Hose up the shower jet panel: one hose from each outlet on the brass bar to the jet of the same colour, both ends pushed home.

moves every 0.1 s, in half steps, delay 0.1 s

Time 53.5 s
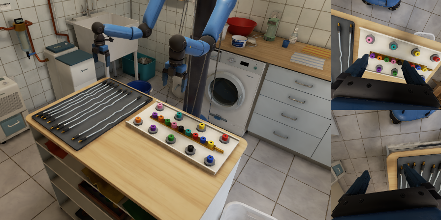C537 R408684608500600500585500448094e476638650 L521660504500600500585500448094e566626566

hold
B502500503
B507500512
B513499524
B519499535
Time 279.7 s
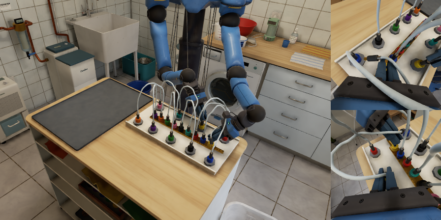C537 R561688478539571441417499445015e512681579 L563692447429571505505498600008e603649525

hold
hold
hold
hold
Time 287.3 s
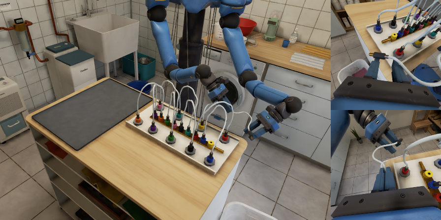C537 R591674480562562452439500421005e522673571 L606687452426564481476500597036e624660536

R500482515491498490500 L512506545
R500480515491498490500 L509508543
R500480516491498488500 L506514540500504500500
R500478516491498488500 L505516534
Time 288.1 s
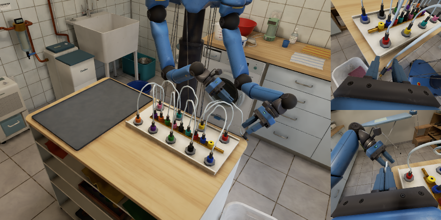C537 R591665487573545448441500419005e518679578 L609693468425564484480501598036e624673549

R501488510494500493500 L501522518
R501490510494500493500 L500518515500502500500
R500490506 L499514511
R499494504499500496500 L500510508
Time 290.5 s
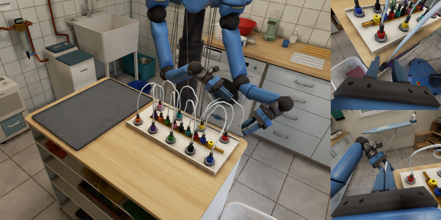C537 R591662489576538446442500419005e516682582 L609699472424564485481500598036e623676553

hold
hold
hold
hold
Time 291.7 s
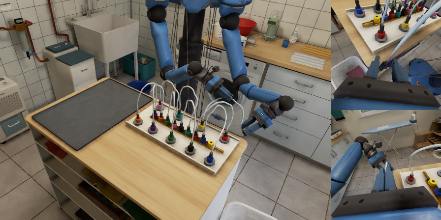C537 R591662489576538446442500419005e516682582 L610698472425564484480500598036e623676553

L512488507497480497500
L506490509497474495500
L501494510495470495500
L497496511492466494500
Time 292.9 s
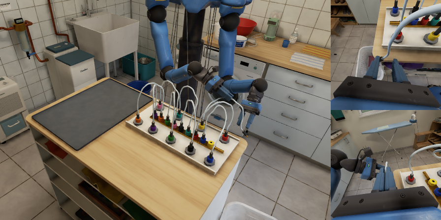C537 R591662489576538446442500419005e516682582 L610696477461567437425517564036e609692582

L499502502495476495500
L498502501497482495500
L498500501497488497500
hold
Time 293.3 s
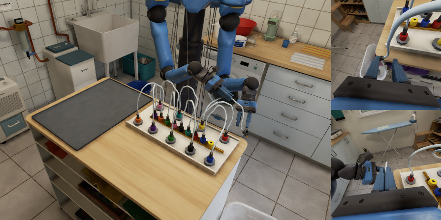C537 R591662489576538446442500419005e516682582 L609697477476566428415522548036e605693589

L500500500500498500500
hold
hold
L496494486497500497500
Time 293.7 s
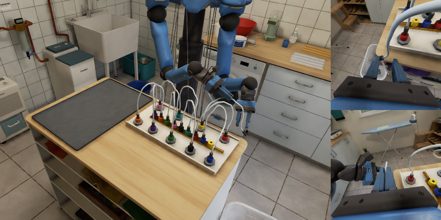C537 R591662489576538446442500419005e516682582 L609697477479565427414522546036e605693590

L493490475497502495494
L491494473499502496500
L491500480499500498488
L495504487
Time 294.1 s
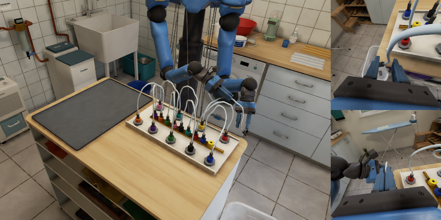C537 R591662489575538446442500419005e516682582 L608696472480565427415525546036e605693586

L498504494
hold
hold
L500498500500500500476
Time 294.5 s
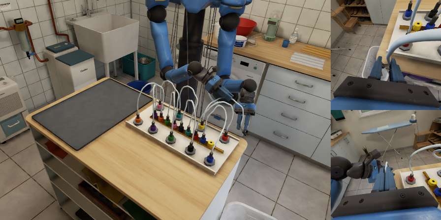C537 R591662489576538446442500419005e516682582 L607696471480565426415526546024e605693585

hold
hold
hold
hold
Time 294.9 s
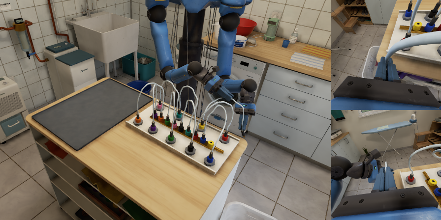C537 R591662489576538446442500419005e516682582 L607696471480565426415526546007e605693585

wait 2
L500496500501502504500
L500490500504504507500
L502484491509510510500
L502478485512514513500
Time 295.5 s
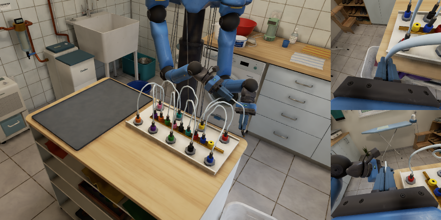C537 R591662489576538446442500419005e516682582 L607695471477565428415523547007e606692584

L503474481512518513500
L500472477511522512500
L498474476511526510500
L498474478508528508500
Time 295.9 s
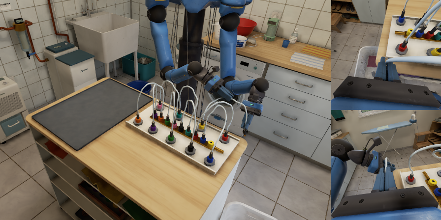C537 R591662489576538446442500419005e516682582 L608690467461568438421510560007e611688571

L496474476508530506500
L492476475505530505500
L489476474503532505500
L487476472503534505500
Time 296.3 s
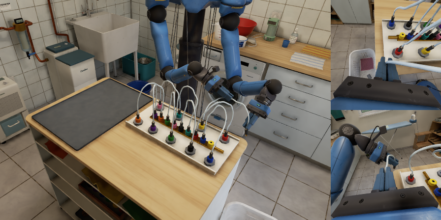C537 R591662489575537446442500419005e516682582 L606685461445569453436502577007e616680557

L485478475501532504500
L484482479499526502500
L488488487499518502500
L492492492499512502500
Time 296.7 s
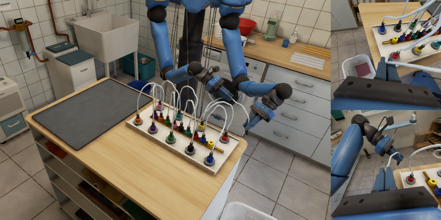C537 R591662489575538446442500419005e516682582 L603680456434568468456500590007e620671545

hold
hold
hold
R499498502500498500524
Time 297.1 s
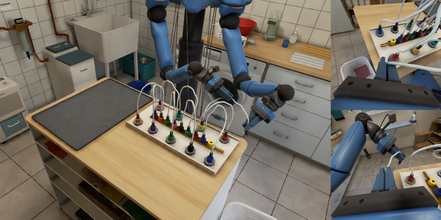C537 R591662489575537446442500419005e516682582 L602679455431567471461500592007e620669543

hold
hold
R501500502
L500498500
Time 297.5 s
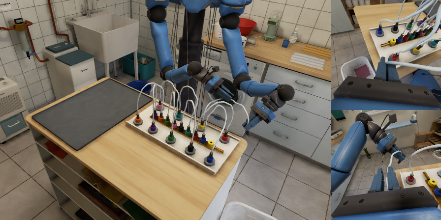C537 R591662489576537447442500418015e516682581 L602679455431567471461500592007e620669543

hold
hold
hold
R498496501 L495500497501504502500
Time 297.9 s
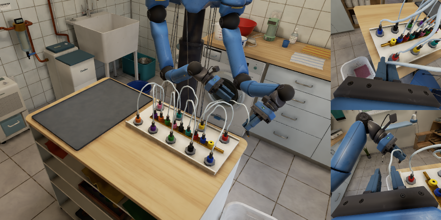C537 R591662489576537447442500418029e516682581 L602679454431567471461500592007e620669543

R495494503501502502500 L490500492502510508500
R489492505501502504500 L480498485502514514500
R485490504501502504500 L470496479501518518500
R478488504503504505500 L461494477499520521500
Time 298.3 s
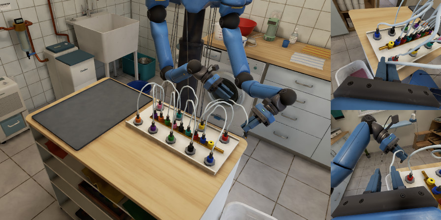C537 R590661490575539446442500419029e516682581 L599679452424561478469497595007e621665540

R474488503505504505500 L453492479500520523500
R467492500506504507500 L445490485499520521500
R461498500507506511500 L435492490498520517500
R464504497507506511500 L431500495499518511500
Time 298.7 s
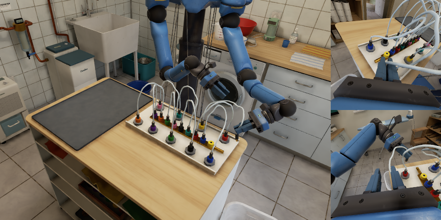C537 R584659490572544445439500420029e515681580 L589678448414549489484493598007e620656531

R470506495506504507500 L432504501501514504500
R483504496 L435506502500510500500
L436508502500508500500
R500500500501500502500 L445506502500506500500
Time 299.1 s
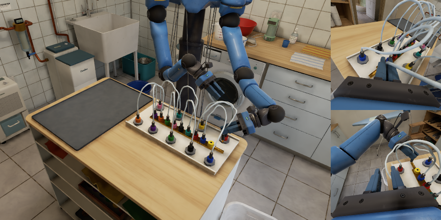C537 R578660489567550445437500422029e514681579 L574679448411545499496493600007e614651527

L457504501
R501498502 L473504501
L484502502
L492500500
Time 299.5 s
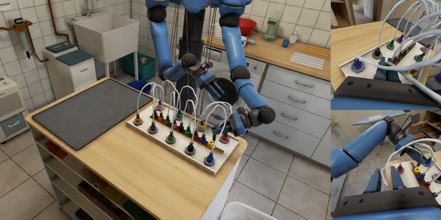C537 R578660489567550445437500422029e514681579 L564680448411545502498493600007e609651526

hold
hold
hold
L501500502505496503500
L501502502512492505500
